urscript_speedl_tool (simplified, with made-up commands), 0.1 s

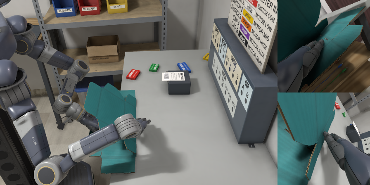R -33 796 706, 23 97 1, 0 -1 100, 30, tips 57 104 74, 27 144 96, 4 153 102, -17 144 98, -39 121 88. L -201 857 786, 29 95 -7, -92 30 24, 31, tips 55 -104 75, 27 -144 96, 5 -155 100, -17 -145 97, -39 -123 85. Base. Camera 1614, -3 61 79, 100 4 0

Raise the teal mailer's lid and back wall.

right: speedl(in_tool([-0.031, 0.000, 0.011, 0.03, 0.58, -0.02]), a=5)
right: rq_move(164)
right: set_thumb([0.000, 0.000, 0.000])
right: set_index([0.000, 0.000, 0.000])
right: set_middle([0.000, 0.000, 0.000])
right: set_ring([0.000, 0.000, 0.000])
right: set_little([0.000, 0.000, 0.000])
left: speedl(in_tool([0.000, 0.000, 0.000, 0.00, 0.00, 0.00]), a=5)
left: rq_move(213)
left: set_thumb([0.000, 0.000, 0.000])
left: set_index([0.000, 0.000, 0.000])
left: set_middle([-0.006, 0.014, 0.005])
left: set_ring([0.000, 0.000, 0.000])
left: set_little([0.000, 0.000, 0.000])
set_base([0.000, 0.000, 0.00])
